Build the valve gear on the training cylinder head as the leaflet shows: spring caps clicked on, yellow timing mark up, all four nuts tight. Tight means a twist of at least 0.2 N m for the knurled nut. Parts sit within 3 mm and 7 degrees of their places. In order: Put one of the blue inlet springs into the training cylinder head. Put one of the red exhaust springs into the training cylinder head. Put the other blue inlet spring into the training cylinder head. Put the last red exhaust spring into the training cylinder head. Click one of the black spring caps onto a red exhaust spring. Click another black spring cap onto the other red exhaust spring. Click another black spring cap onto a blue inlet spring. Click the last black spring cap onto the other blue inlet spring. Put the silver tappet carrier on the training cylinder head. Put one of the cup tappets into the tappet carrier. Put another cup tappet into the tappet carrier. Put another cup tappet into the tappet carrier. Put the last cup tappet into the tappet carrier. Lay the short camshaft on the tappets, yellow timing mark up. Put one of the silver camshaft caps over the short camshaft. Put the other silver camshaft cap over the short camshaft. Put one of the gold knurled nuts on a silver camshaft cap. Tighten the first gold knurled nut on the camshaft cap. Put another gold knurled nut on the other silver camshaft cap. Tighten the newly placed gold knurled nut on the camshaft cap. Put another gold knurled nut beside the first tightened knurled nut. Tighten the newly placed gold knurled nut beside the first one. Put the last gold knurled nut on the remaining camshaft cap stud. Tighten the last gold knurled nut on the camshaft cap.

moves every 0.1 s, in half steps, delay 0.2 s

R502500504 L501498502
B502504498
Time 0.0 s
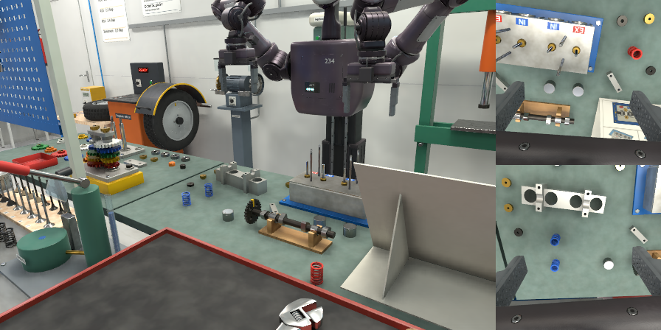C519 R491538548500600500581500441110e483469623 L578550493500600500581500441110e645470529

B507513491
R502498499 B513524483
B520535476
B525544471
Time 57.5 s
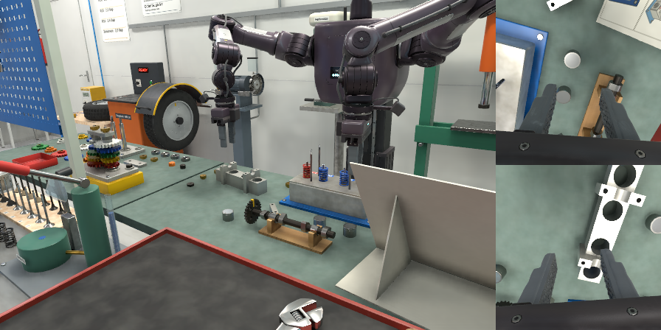C519 R479583550500600500547500588045e478488620 L561578460500600500453500412044e630481471

R484514507 L535512510500502500500
R472528511500504500500e493524499 L552524514500504500500
R461542511500506500500e491536500 L566536514500508500500e553534487
R451556513500508500500e490540502 L577544515500510500500
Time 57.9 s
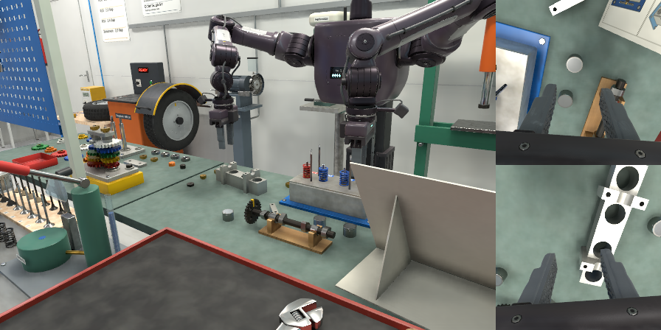C519 R477585550500600500547500588045e477489620 L564580461500600500453500412044e633481470

R442562517501510502500e491546500 L585550518500510500500e574546493
R432558524499510503500e493542503 L588552519500510500500e581550499
R428554530498510501500e495538504 L589554521500510500500e579554506
R427550533498510501500e496534500 L586552520500510500500e574552513
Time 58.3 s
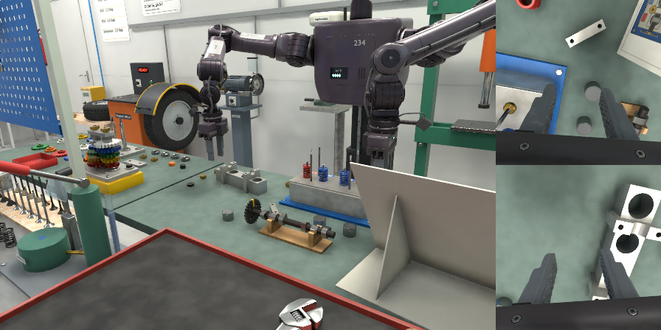C519 R466596553501600501552499585045e475498621 L580589464500600500447500415044e648489468

R429548532499510503500e498532495 L581548518500508500500e572550518
R437542526501510502500e496528491 L568542515500508500500e562544520
R451536522500508500500 L556536512500506500500e548538520
R465528516 L541530508500504500500e531530515
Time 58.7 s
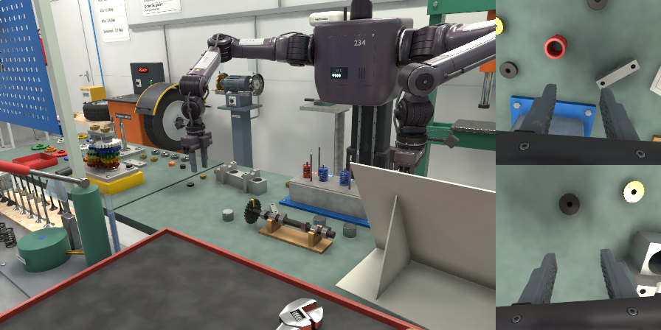C519 R452607559501600500558500581045e475506622 L597600467500600500441500419044e666501471

R478522510 L529524506
R491512504 L515512504
R499502503
L501500502
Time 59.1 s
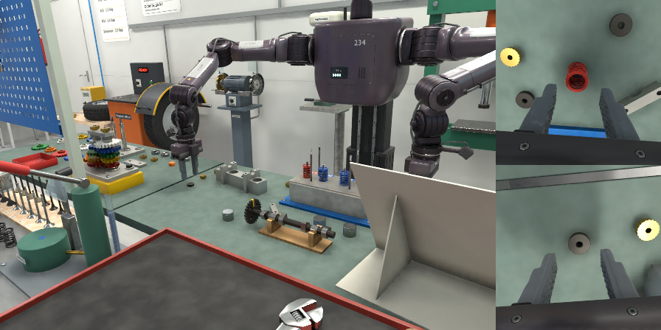C519 R442615564501600500562499579045e474509620 L608608469500600500438500422044e675508474

hold
hold
hold
hold
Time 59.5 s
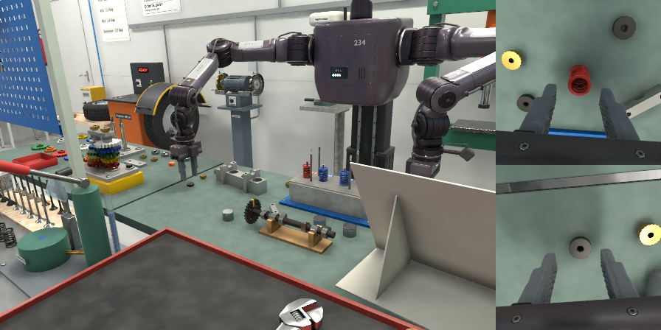C519 R441616564500600500562500579045e474509620 L609609470500600500438500421044e676508475

R501498502
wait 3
L500514500
L499532498
L502538499e487520491
L502536499e490520493
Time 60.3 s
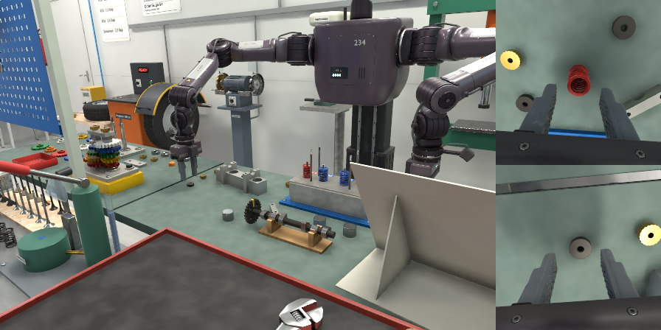C519 R441616564500600500562500579045e474509620 L608610469500600500438500421044e675508474

L503530501
L501520502
L501510502
hold
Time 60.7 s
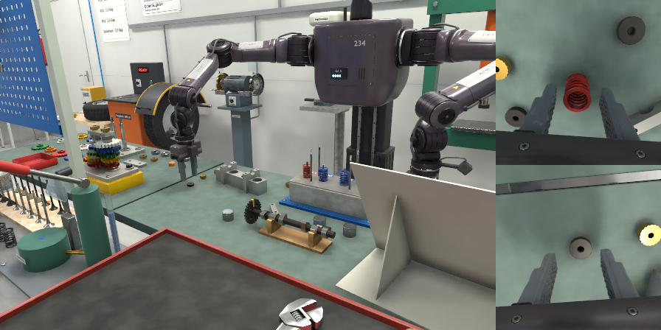C519 R441616564500600500562500579045e474510620 L608618469500600500438500421044e673511473

L503500501
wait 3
L503498501500500500460
L503498501500500500460
L501500502500500500460
hold
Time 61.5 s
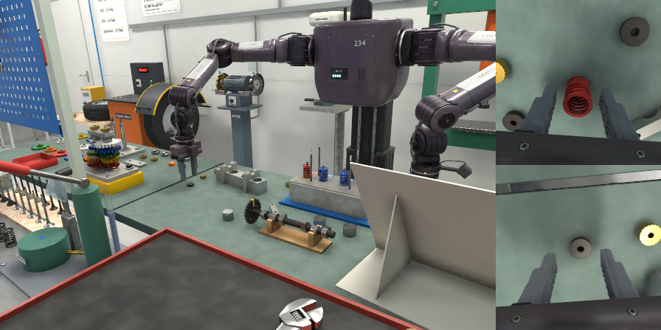C519 R441616564500600500562500579045e474510620 L609619469500600500438500421044e672512473

L503498501500500500460
L503498501
hold
hold
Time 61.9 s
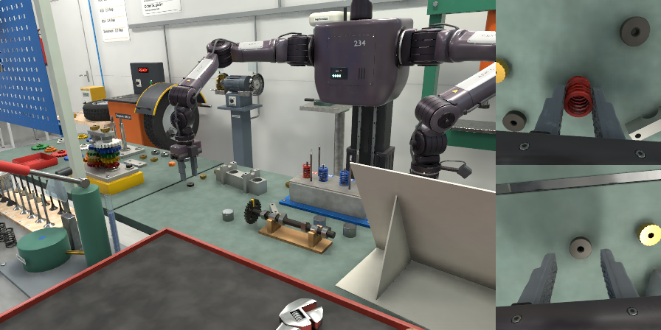C519 R441616564500600500562500579045e474510620 L609619469500600500438500421026e672512473

R503506503 L497490503
R504524505 L493476508
R504532505 L482462515
R502530505 L471450524
R502518504 L459440532
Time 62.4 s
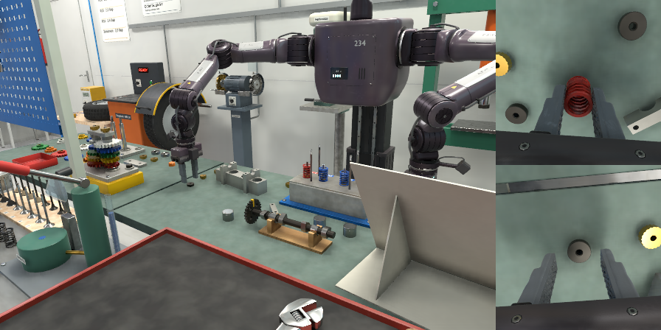C519 R441619565500600500561500579045e474511620 L607616470500600500438500421026e672511473

L452432539
R503500501 L450430540
L454432539e448466482
L457438535e445450485
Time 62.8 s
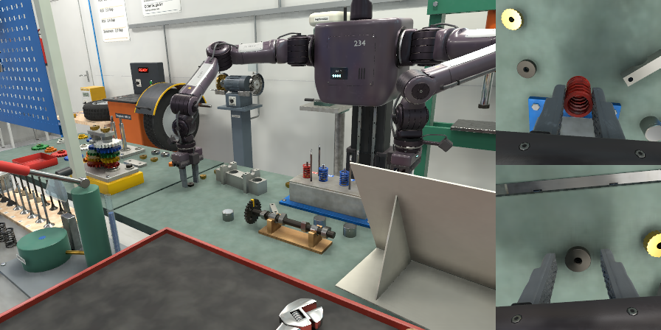C519 R441623565500600500562500579045e474512619 L598602478500600500438500421026e667508470

L461444531e448442491
L469452527e454452496
L475458522e467460500
L479468521e468462501
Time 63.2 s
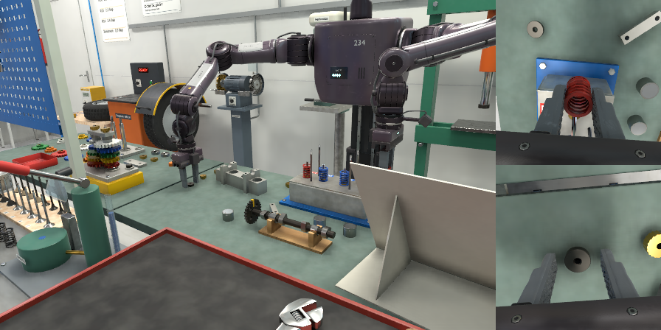C519 R441623565500600500562500579045e474512619 L588589485500600500438500421026e657498468

L481478517e466470502
L477490517e464482499
L472502521
L474510520
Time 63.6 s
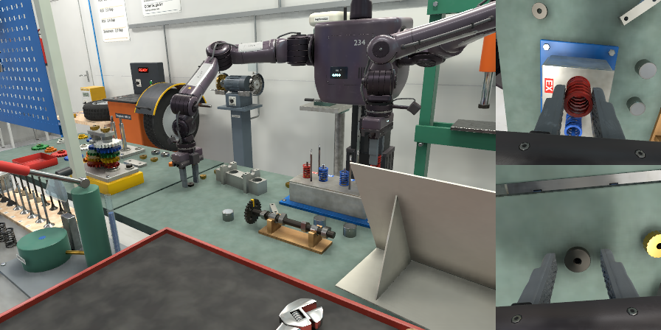C519 R442623565500600500562500579045e474512619 L583583489500600500438500421026e650490468

L480516518
L488522512
L498530505
L504532500
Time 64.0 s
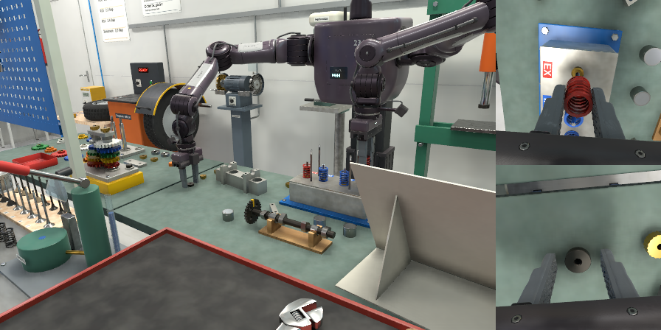C519 R441623565500600500562500579045e474512619 L577586494500600500438500421026e641489467

L504528500
L503516501
L503506501
hold
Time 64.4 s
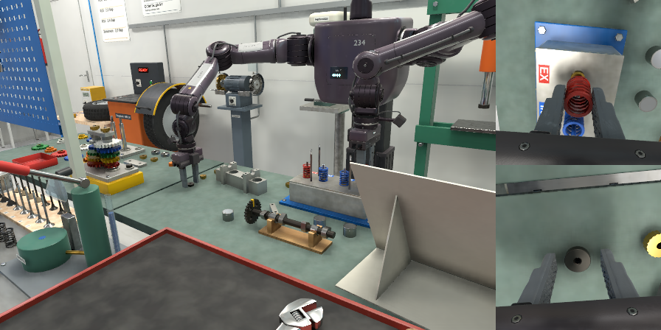C519 R442623565500600500562500579045e474512619 L577593494500600500438500421026e638493466

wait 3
L504500498
L505500498
hold
hold
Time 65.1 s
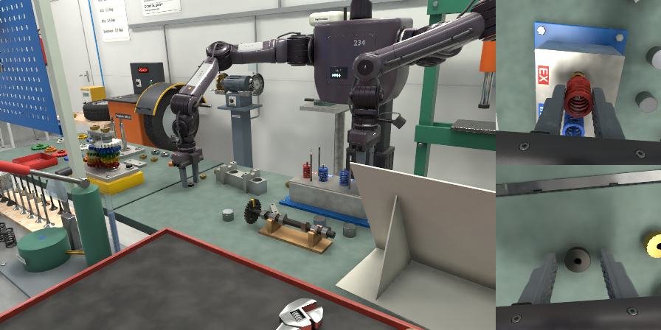C519 R441623565500600500562500579045e474512619 L577593494500600500438500421026e638493466

hold
L503508503
L503516503
L503518503
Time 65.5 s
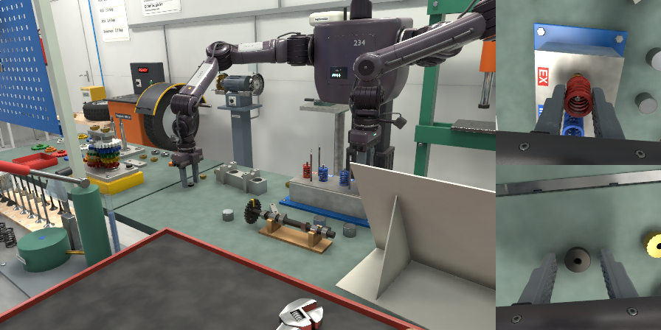C519 R441623565500600500562500579045e474512619 L577593493500600500438500421026e639493466

L503516501
L503512501
L503510501
L503508501
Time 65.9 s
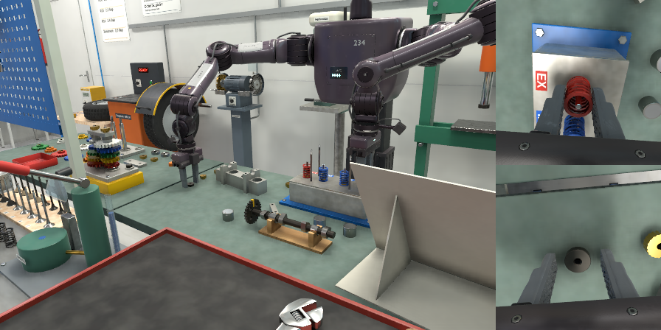C519 R441623565500600500562500579045e474512619 L577597494500600500438500421026e638496465

L503506501
L502504499
L502502499
hold
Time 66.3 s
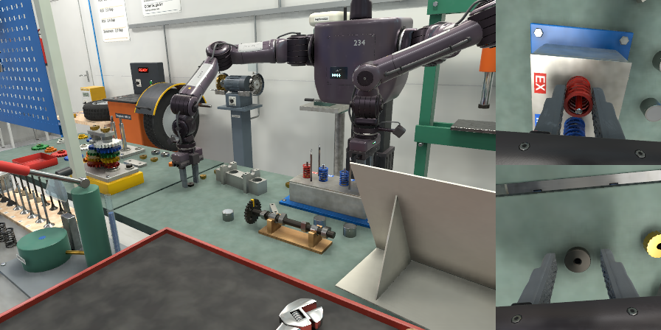C519 R441623565500600500562500579045e474512619 L577599494500600500438500421026e637497465

hold
R503498501501500502460 L503500501498500501519
R503498501501500502460 Le494494501
R503498501500500500460
hold
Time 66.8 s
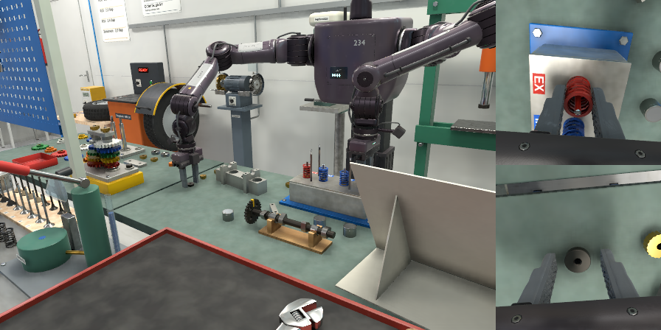C519 R441623565500600500562500579045e474512619 L577600494500600500438500421026e637497465

hold
R502496499498500501466 L504498500500498500500
hold
R504496500 L503496501500502500500
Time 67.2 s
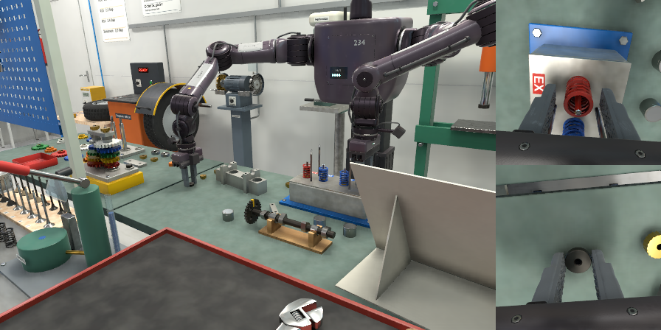C519 R441623565500600500562500579027e474512618 L577600494500600499438499421045e636496465

R510488498 L503480501
R517476494 L504464500
R534470487 L511466495
R552468479 L519474489
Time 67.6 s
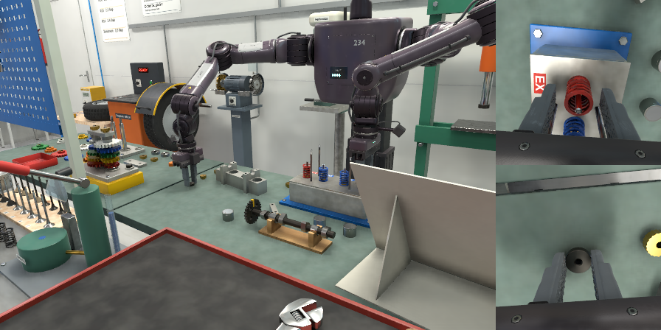C519 R442622564500600499562501579025e474512619 L577598494500600499438500422045e637495466

R570464470 L527478481
R582458463 L533484476
R587456460 L533498472
R589458460e497480475 L530512469
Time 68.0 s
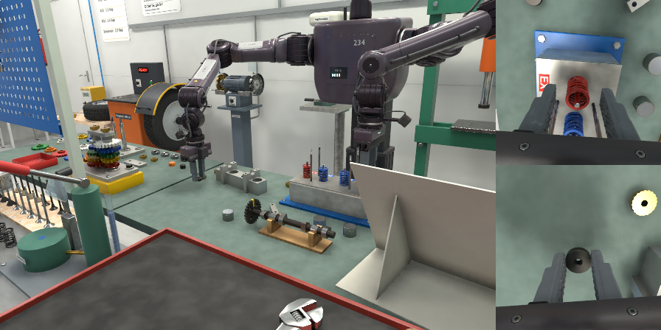C519 R452615560500600499562501579025e474510622 L580591491500600499438499422045e643493466

R589458460e497480464 L536524459e537512505
R589456460502500499500 L547532448e550516508
R589456460 L553538438
R589458460 L558542434e556540512
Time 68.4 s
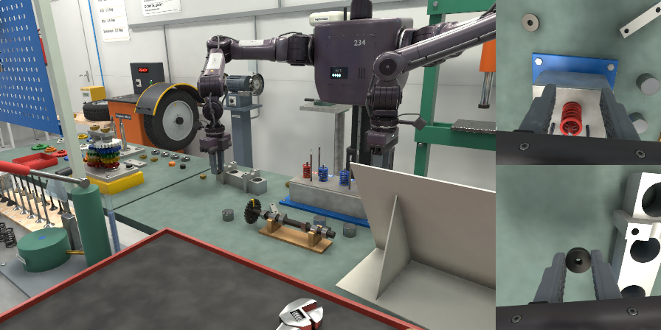C519 R471606550499600499562501579025e474506618 L587594484500600500438500422045e653495467

R590460461 L562542433e558542516
R593462462e507468433 L562542433e553540515
R594468464e512466424 L556542435
R597476467e515466423 L554538440
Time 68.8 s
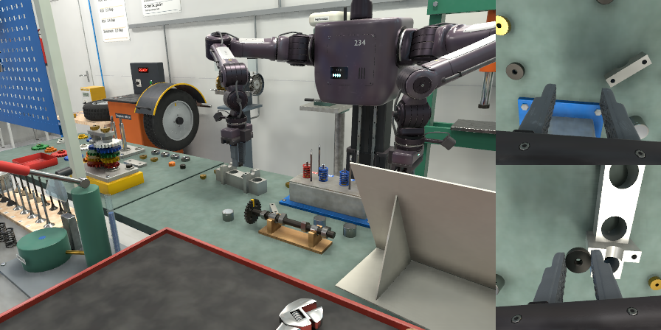C519 R488598542499600500562501579025e474503608 L597601471500600500438500422045e666502470

R598480469e523468419 L545532449e523524507
R594480470e527474420 L536526459
R591482472e531484422 L529522472
R584482473e537472426 L518516481
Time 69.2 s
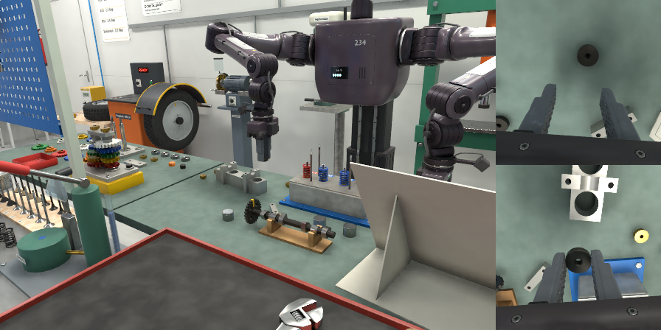C519 R509592533499600500562501579025e477495591 L610611456500600500438500422045e674508473

R573486478e537474437 L507510492
R563488480e534488445
R554490484e530498454
R547492487e525498462
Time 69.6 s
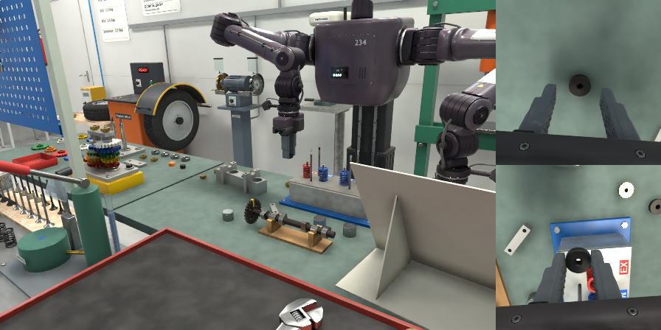C519 R528588526499600500562501579025e484490576 L615616450500600500438500422045e675510474

R535498491
R525502493
R513510499
R503516503
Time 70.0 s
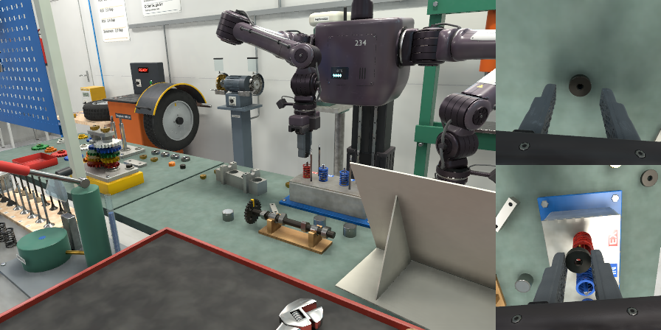C519 R540587522499600500562500579025e489489567 L615616450500600499438500422045e675510474

R499512503
hold
hold
hold
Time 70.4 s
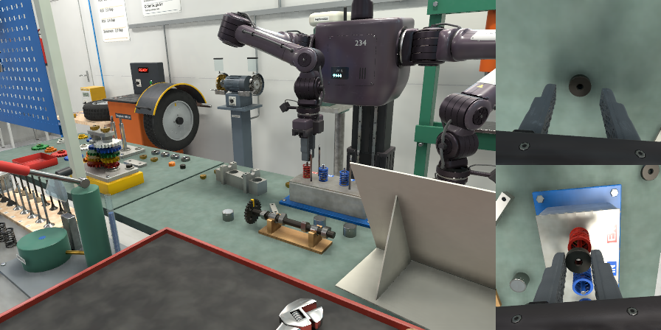C519 R542589521500600500562500579025e490491565 L615616450500600499438500422045e675510474

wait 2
R496500506 L497496503
hold
L498498505
hold
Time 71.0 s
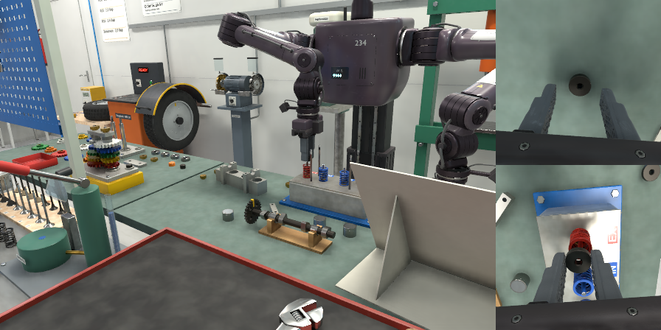C519 R542589521499600500562500579025e490491565 L615616450500600499438500422045e675510474

hold
hold
R500502504 L499502503
R499504507 L498506501
R499506507 L498506501
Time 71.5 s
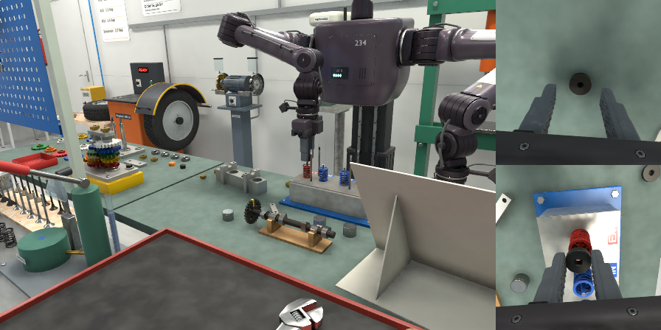C519 R542589521499600500562500579025e490491565 L615616450500600499438500422045e675510474

R500506504 L499508503
R499508503 L499508503
R499508503500502500500 L498508501
R499508503 L498508501
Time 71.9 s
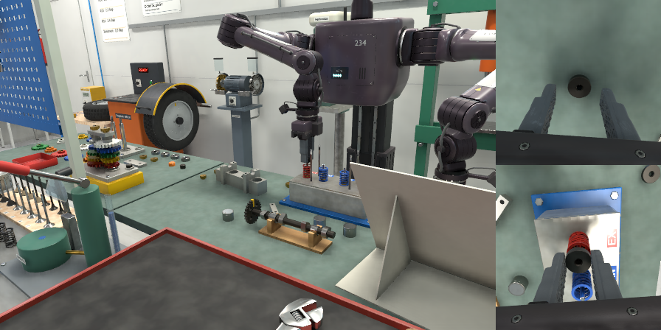C519 R542591522500600500562500579025e490492565 L614618450500600500438500422045e674510473

R499510503 L501508502
R499510503 L501508502
R499508503 L499506503
R499508503 L499506503e496510500
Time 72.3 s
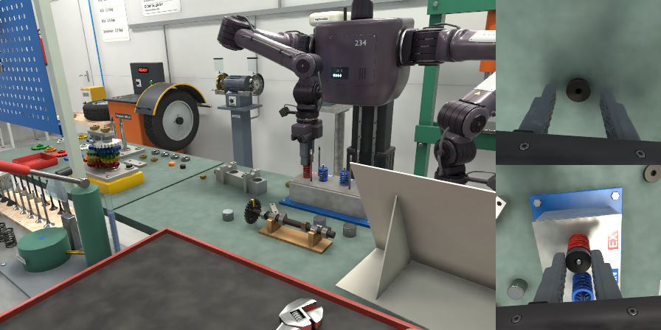C519 R542593522500600500562500578025e490493565 L614620450500600499438500422045e673511473

R499512503 L499506503e498514501
R499512503 L499504503
L498504501500498500500
R499508503 L498504501
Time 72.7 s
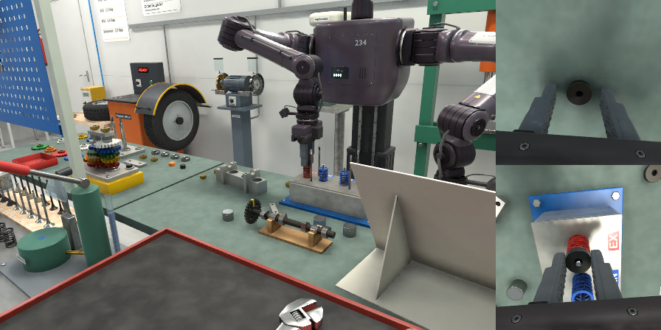C519 R542594522500600500562500578025e490494564 L614622450500600500438500422045e673513473

R499506503 L498502501
R499504503
hold
hold
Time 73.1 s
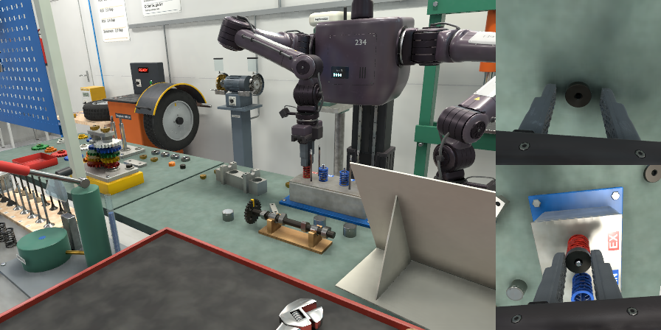C519 R542594522500600500562500578025e490494564 L614623450500600500439500421045e672513473

R499498503
hold
hold
hold
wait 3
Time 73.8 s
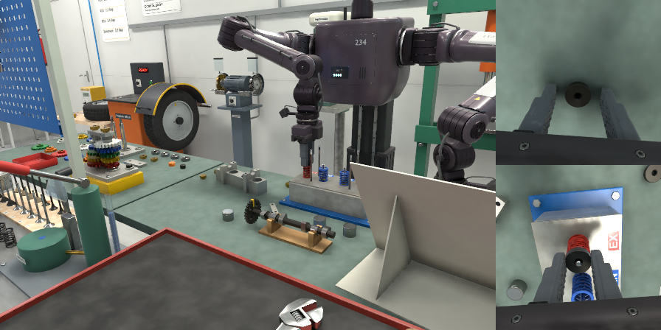C519 R542594522500600500562500578025e490494564 L614623450500600500439500421045e672513473

hold
R499502503500498500519 L501498502500500500460
R499504503 L502498504500500500460
L499498503500500500460
L499500503
hold
L499498503500500500466
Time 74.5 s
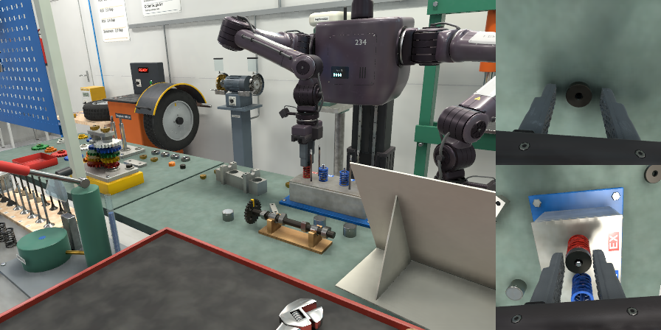C519 R542594522500600500562500579030e490494564 L614623450500600500439500421045e672513473

hold
R502496504 L500494504
R499482503 L495484509
R500468504 L490474516
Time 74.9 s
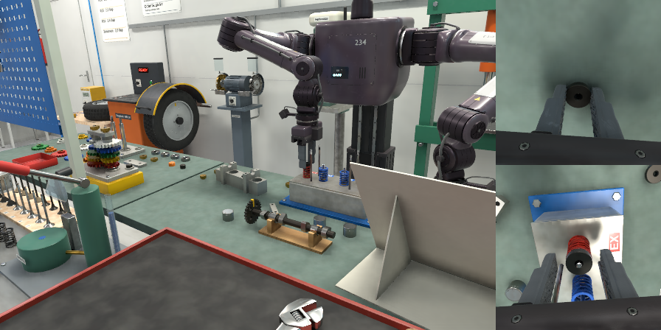C519 R542594522500600500562500579044e490494564 L614623450500600500439500421025e672513473

R499472512 L477464528
R494482520 L467458543
R491490537 L455448556
R488496551 L447442563
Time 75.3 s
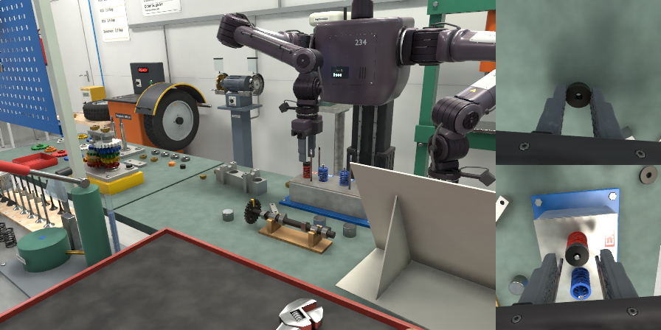C519 R542590522500600500562500579044e489492566 L612618453500600500439500421025e673512473

R486498557 L445438567
R488502556 L445440567e459480481
R495514548500502500500 L446442564e449472479
R503526540 L448444561e447462480
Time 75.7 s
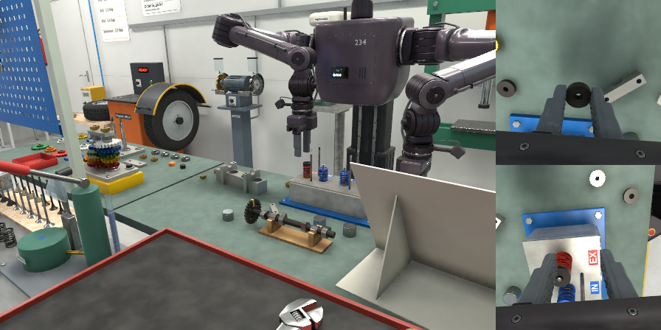C519 R539588533500600500562500579044e485491573 L599604468500600499439499421025e669510471

R510544542 L455450556e447456485
R518560549e498534490 L461456549e449454488
R519566553e499542487 L467460543e455452494
R518566553e499548487 L471466537e457458497
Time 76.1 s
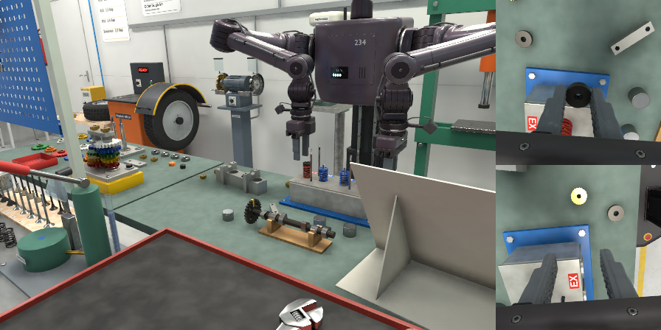C519 R540596543500600500563500578044e483495576 L589593480500600500439500421025e658502468

R516562550e500546489 L471478537e454476496
R515552542 L471490537e452490495
R511540530 L471498533e456494496
R506528519 L474502529
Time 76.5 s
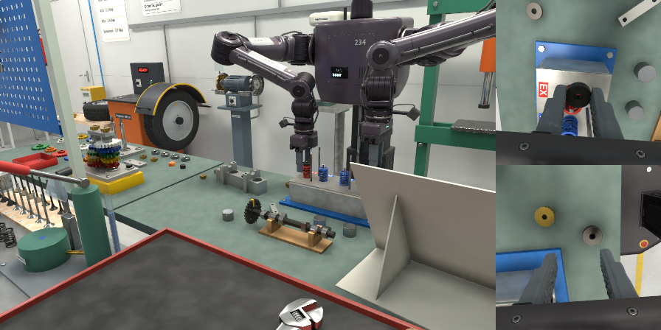C519 R544611553500600500562500578044e483505572 L582587488500600500439500421025e649493467

R502516510 L483508521
R502504504 L492512512
L498508505
hold
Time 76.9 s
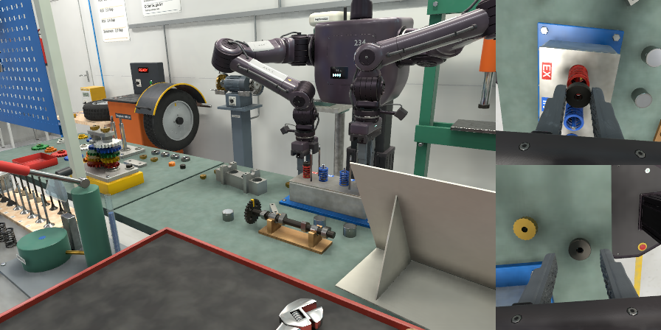C519 R545616557500600500562500578044e483510571 L577588494500600500439500421025e640493466

hold
hold
hold
hold
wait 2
